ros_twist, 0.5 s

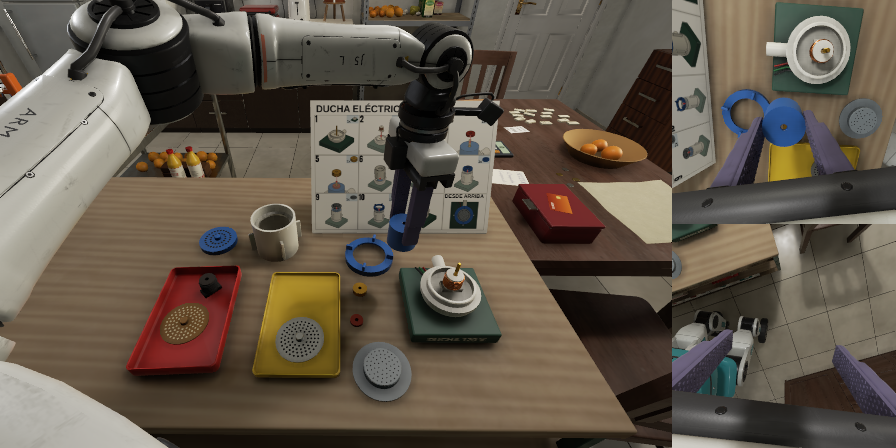R 301 -322 403, 0 0 -100, 0 -100 0, 128. L 549 115 163, 0 0 -100, -78 -62 0, 50. Base. Head 27 41. Camera 145 38 510, 67 34 -66, 45 -89 0

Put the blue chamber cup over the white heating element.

right_twist: {linear: {x: 0.000, y: 0.000, z: 0.000}, angular: {x: 0.00, y: 0.00, z: 0.00}}
right_gripper: {position: 0.128}
left_twist: {linear: {x: -0.008, y: -0.186, z: 0.012}, angular: {x: -0.01, y: 0.00, z: -0.05}}
left_gripper: {position: 0.040}
cmd_vel: {linear: {x: 0.000, y: 0.000}, angular: {z: 0.000}}
head: {pan: 0.00, tilt: 0.00}
